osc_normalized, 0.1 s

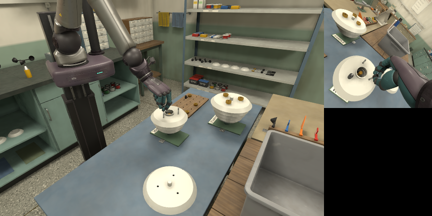R 471 235 183, 4 2 -100, 90 43 5, 4, tips 14 36 124, 24 56 125, 6 55 125, -10 43 56, -22 42 51. Base. Camera 1017 -152 577, -70 49 -51, 59 81 -3

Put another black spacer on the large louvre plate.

[0.003, 0.005, -0.016, 0.009, -0.010, -0.001, 1.00, 0.000, 0.000, 0.000, 0.000, 0.000, 0.000, 0.000, 0.000, 0.000, 0.000, 0.000, 0.000, 0.000, 0.000, 0.000, 0.000, 0.000, 0.000]
